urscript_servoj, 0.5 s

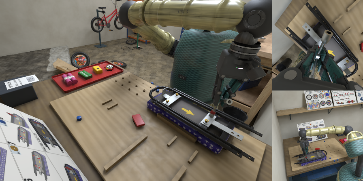R joints 118 -4 95 87 -62 -94 -121, 528 328 152, -1 -1 -100, 57 -82 0, 11. Torso joints 404. Camera 978 428 415, -55 -62 -56, -77 64 5
servoj([2.0552, -0.0685, 1.6563, 1.5223, -1.0779, -1.6438, -2.1199])
rq_move(229)
set_torso([0.404])

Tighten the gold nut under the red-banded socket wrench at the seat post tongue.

servoj([2.2019, -0.0682, 1.5033, 1.5216, -0.9284, -1.5140, -1.1151])
rq_move(235)
